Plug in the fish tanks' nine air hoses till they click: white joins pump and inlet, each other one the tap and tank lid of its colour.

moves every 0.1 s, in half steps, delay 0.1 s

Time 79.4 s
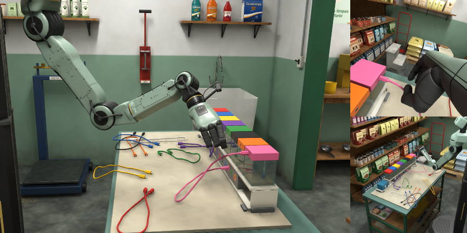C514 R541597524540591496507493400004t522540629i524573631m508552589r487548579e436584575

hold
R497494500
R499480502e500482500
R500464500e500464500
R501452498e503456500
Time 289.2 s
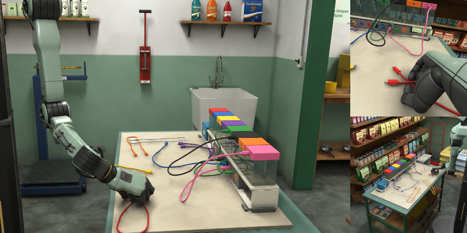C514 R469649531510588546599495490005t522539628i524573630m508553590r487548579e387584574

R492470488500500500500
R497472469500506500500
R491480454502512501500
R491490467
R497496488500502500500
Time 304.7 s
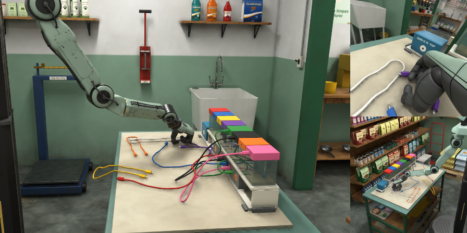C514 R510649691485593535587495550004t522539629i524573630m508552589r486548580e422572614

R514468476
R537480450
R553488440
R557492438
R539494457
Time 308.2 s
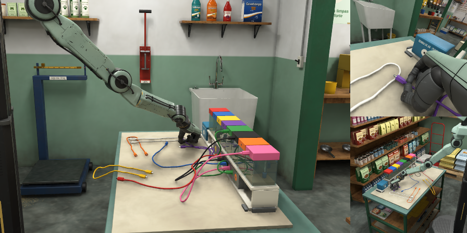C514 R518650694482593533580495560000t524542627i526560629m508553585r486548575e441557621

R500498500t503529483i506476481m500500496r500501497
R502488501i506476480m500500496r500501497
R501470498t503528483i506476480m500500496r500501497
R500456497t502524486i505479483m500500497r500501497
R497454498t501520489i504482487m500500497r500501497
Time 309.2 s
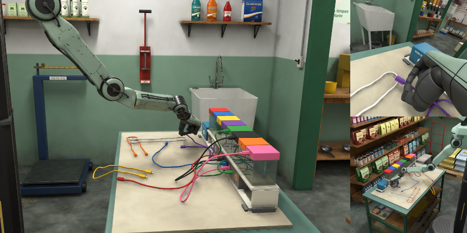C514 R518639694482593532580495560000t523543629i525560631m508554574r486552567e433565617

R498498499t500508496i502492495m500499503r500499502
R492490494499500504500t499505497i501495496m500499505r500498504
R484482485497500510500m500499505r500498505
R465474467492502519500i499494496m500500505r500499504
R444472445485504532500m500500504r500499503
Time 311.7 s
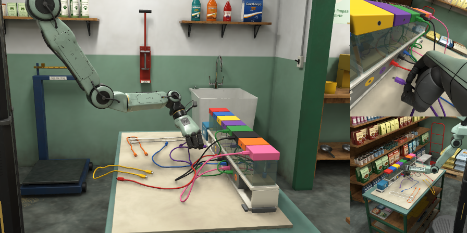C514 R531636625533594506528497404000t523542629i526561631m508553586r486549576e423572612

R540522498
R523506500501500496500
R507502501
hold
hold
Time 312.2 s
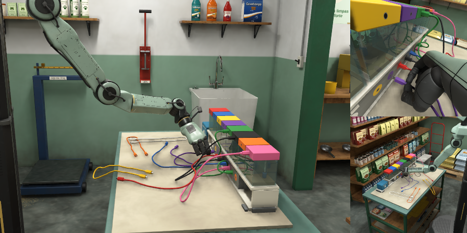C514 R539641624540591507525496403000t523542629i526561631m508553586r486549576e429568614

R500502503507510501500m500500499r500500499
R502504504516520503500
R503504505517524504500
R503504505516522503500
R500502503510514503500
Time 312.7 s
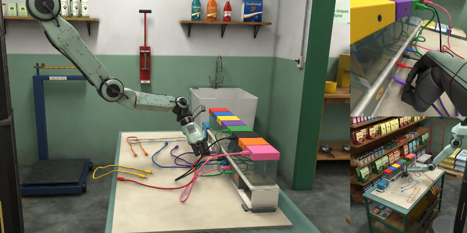C514 R539641625540591511511507401000t523542629i526561631m508553585r486549575e433565615

hold
hold
hold
R506500499
R511500499
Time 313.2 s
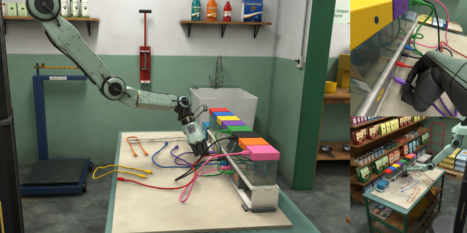C514 R539642625540591512507510401000t523542629i526561631m508553585r486549575e435564615

R513498500
R512498502
hold
hold
hold
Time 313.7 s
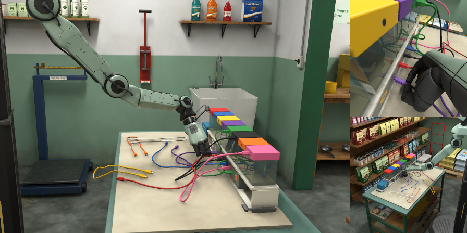C514 R541641625539591512507510401000t523542629i526561631m508553585r486549575e438561616

hold
R506494499
R506490499m500500501r500500501
R506490499t500506498
R507490501
R525486504t500507497i501493496
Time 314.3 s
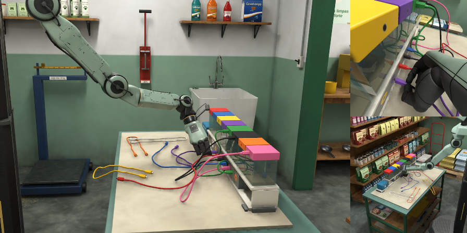C514 R542640625539591512507510401000t523542629i526561631m508553585r486549576e437562616

R541482510
R535486510t502508497i501491495m500500499r500500499
R530490511
R518496507t503509496i502489494
R506500502
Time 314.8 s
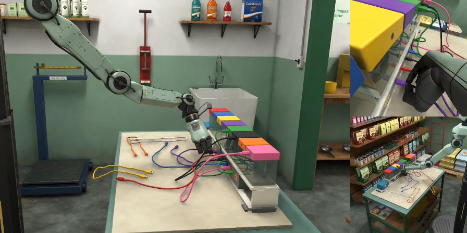C514 R543639625539591512506510401000t520543629i525563631m508553585r486549575e441558617

R505500504
Rt502511495i499488492m500500499r500500499
R509496507
Rt503512493i500487491m500500499
hold
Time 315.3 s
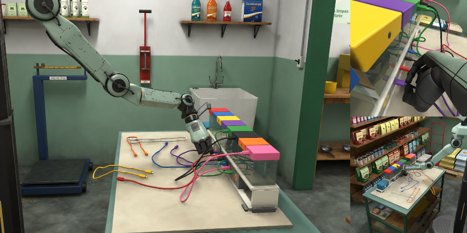C514 R543639625540591512507510401000t520543630i526562631m508553584r486549575e439560616

Rt504513493i503487491m500500499r500500499
hold
R507496503t504515493i503486491m500500499
R524492509
R538488513t505516492i504485490m500500499r500500499
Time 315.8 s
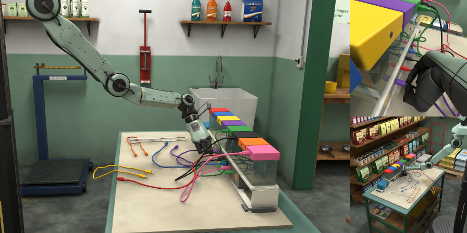C514 R543639625539591512507510401000t519543629i525562631m508553583r486549574e439560616

R538486513
R534486512t505516491i504483489m500500499
R519490508
R505494504t505517490i504482488m500500499r500501499
R503496502
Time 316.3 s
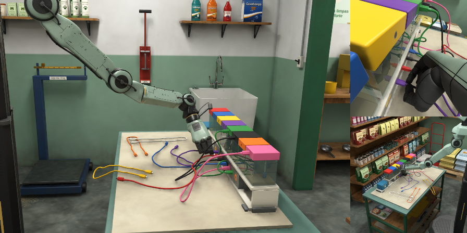C514 R544639625539591512507510401000t519544630i525562631m508553582r486549573e442557617

Rt505518489i504481487m500500499
R505494504
Rt506520488i505481486r500500499
hold
R505496504i505480485m500500499
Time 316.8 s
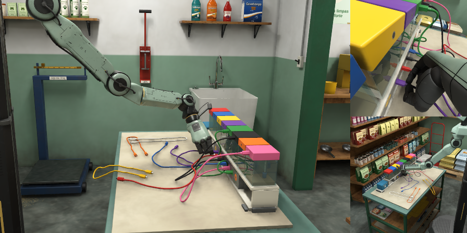C514 R544639625539591512507510401000t519543630i525562632m508553581r486550572e440559617

R502498501t505515491i503487490m500500501r500499502
R500500500t504504496i501501496m500501504r500499506
Rt503497499i499511499m500501505r500498508
R498498499t503495499i498512500m500501505
R494494498m500499506
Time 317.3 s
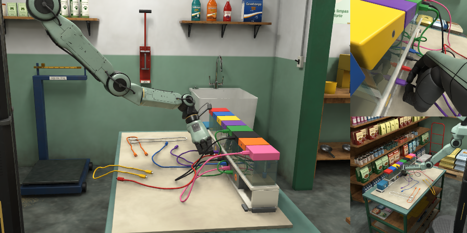C514 R544639625540591512507510401000t521544628i525566629m508554584r486549577e440559617

R488492496i499503500
R483486496m500499502
R474480500500496500500
R462484513496482502500
R448488523492466501500
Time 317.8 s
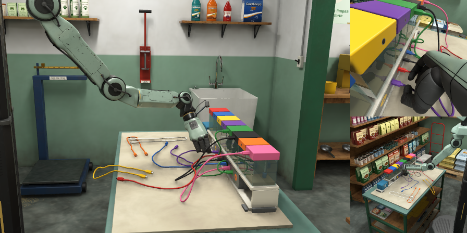C514 R540636625539591513508510401006t522539628i524574630m508553590r486548579e434565614

R441490529492460501500
R436498538494452501500
R433506546497444498500
R427512549499440494500
R419514553501436493500
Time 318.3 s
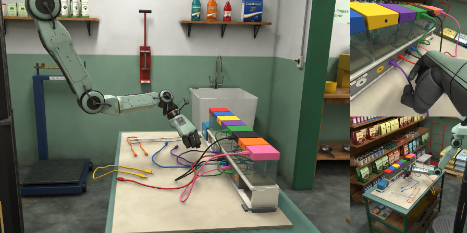C514 R524634634532592522547504412006t522539628i524574630m508553589r486548579e411578607

R412514555502432491500
R409514556503434487500
R411516554504440485500
R427520544506454487500
R458526523503474493500
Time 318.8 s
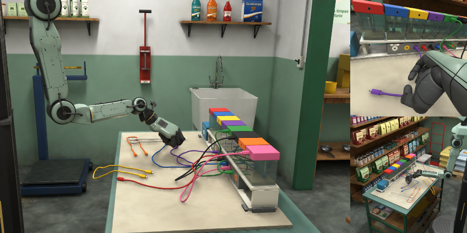C514 R499638650522590538589497455006t522539628i524574630m508553589r486548579e384585594

R485524509502488497500
R498514503503496500500
hold
hold
hold
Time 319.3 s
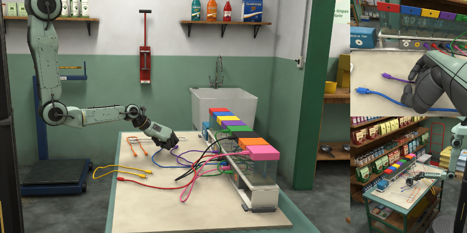C514 R494642653521588543594494466006t522539628i524574630m508553589r486548579e379586591

R515502520
R533506539500502500500
R539514547
R535522546500502500500
R527526534500502500500
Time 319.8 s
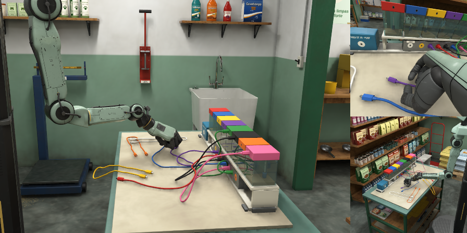C514 R499644660521588543594495465006t522539628i524574630m508553589r486548579e386585596

R517528521
R505526509
R500520503
R500512500
hold
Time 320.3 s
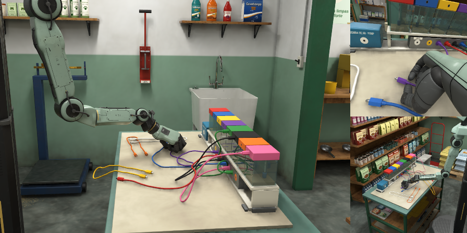C514 R503650666521588543593494465005t523539627i524574630m508553589r486548579e393584600

Rt499500502
hold
Ri500499500
R501508498t499503501i500495500
hold
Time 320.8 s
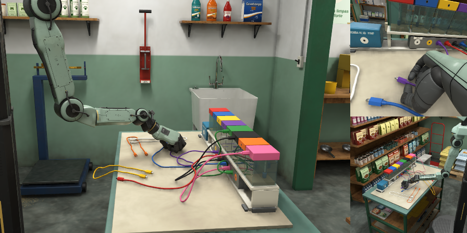C514 R503650666521588543593495465005t523539627i524574630m508553589r486548579e393584601

Rt499503501i500495500
Ri500495500
Rt499503501i500495500
Rt500504501i501495500
Rt499500500i500499499
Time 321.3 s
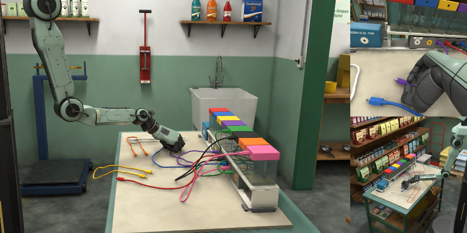C514 R503650666521588543593495465000t523540628i525566631m508552589r486548579e393584600

Rt500511495i502489493m500500498r500501499
Rt502522488i504480486m500499496r500500497
Rt503529483i506474480r500500496
Rt504527485i506477483m500500496
Rm500500496r500500497
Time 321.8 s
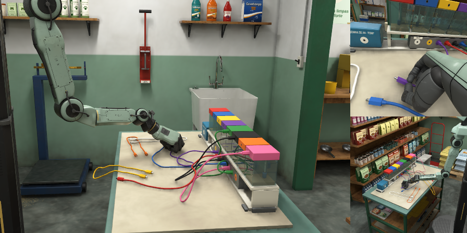C514 R503650666521588543593495465000t523543627i526562629m508552586r486548576e393584601

Rm500500496r500500497
R504504498t504527484i506477483m500500496r500501497
R503498500m500500496r500501497
R501490498
R501472498m500501497r500501497
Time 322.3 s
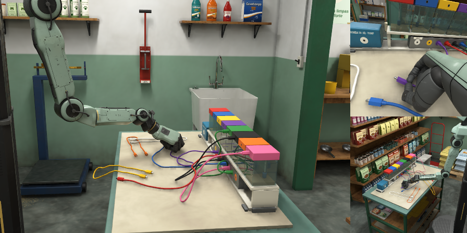C514 R503650666521588542593495465000t523544628i525562630m509552579r486549572e393584601

R498456499t503523486i505479485m500501497r500501497
R498452499t503519489i504482488m500500497r500501497
R500460500t502515492i503486491m500501497r500501497
R502478501t502514493i503487492r500501498
R502494501m500502500r500502499
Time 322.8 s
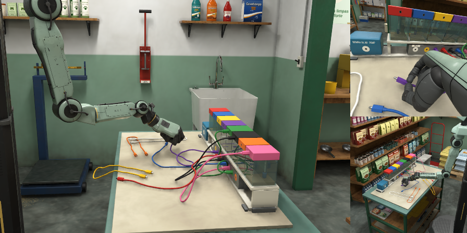C514 R503640665522588542593494464000t522544628i525562630m509553575r486551567e391584599

Rm500501501r500501500
Rr500500501
R498498499
R498488496500502500500
R496474492499506502500
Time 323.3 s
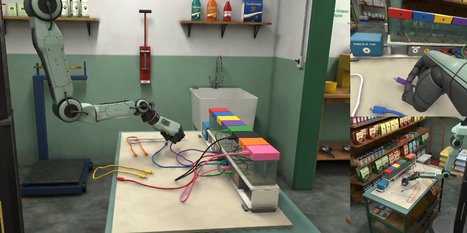C514 R503639666521588542593495465000t522544629i525562631m509555575r486552567e391584599

R492454475496514505500
R484432456492522507500t502516492i503485491m500499501
R478416438490532510500t503519490i504483489
R479410427488540511500t503522487i504481486
R495416419490548510500t504524485i505478483
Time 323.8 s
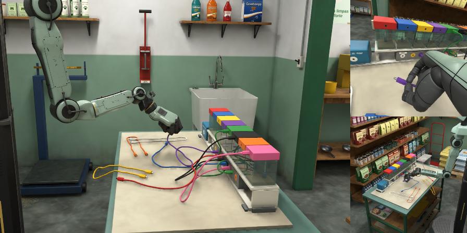C514 R500624656524591534586497449000t522544629i525562631m509554575r486552567e389585598

R517426411492556507500t504527483i506476481
R544448410495558503500t504529481i506474479
R568466411496558499500
R586482415494552495500
R595492420494546495500
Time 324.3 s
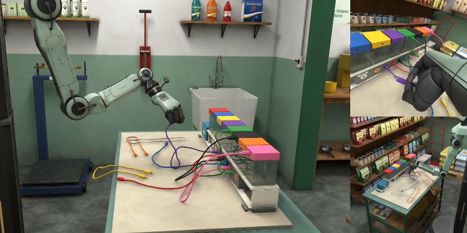C514 R508606631533593516551497414000t522545629i525562631m509554576r486552567e400582604

R598498422497542495500
R598498425498538493500
R587500439498528493500
R572498455499520494500
R550498476
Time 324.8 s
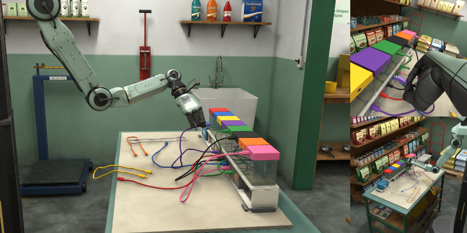C514 R534605611540592500516493402000t521546629i525561630m509554576r486552567e423573608

R532498492500504497500
R516500500t506529481
Rt505525484i506477482m500501499
Rt504522486i504480485m500501498r500501498
Rt504518490i504483489m500501497
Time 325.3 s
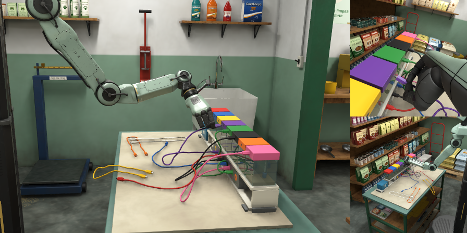C514 R542605608542591498511493401000t521546629i525562631m509554575r486552567e431568609

Rt503514492i503486491m500500499r500501499
Rm500500501r500500501
hold
R500500500499498502500
R501500498498492509500
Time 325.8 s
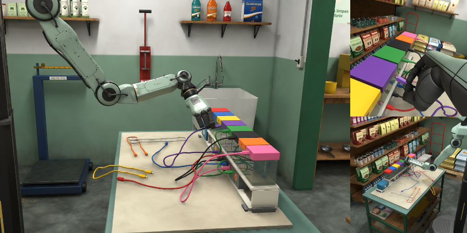C514 R542605608542591498511493401000t521545629i525562631m509555574r486552566e431568609

R501498498499486517500
R502498501500490513500
hold
R500500500
Rm500499501r500499501
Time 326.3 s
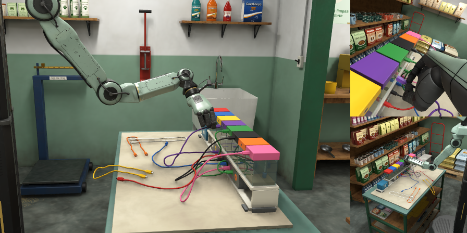C514 R542605608534594500519493402000t521545629i525562631m509555574r486552566e432567609

hold
R504498501
R509498502
R512498502
R512498502
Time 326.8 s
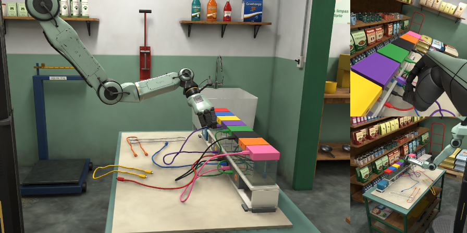C514 R543605608534594500519493402000t521545629i525562631m509554575r486552567e433567609

hold
Rt504518490i504483489
Rt504521488i504481486
Rt505523486i505479484
Rt505526483i505477481
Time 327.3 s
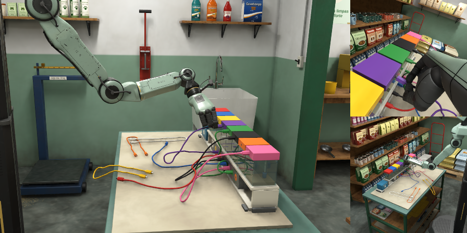C514 R544605608534594500519493402000t521545629i525562631m509554575r486552567e434566609

Rt506529480i506474478
R506496502
R506492502
R505490504
R511488506
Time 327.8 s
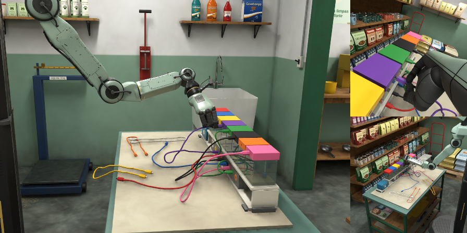C514 R544605608534594500519493402000t520546629i525562632m509554575r486552567e434566609

R539482508
R562478512i507473477
R538486510
R498500503i507472476
R480506499
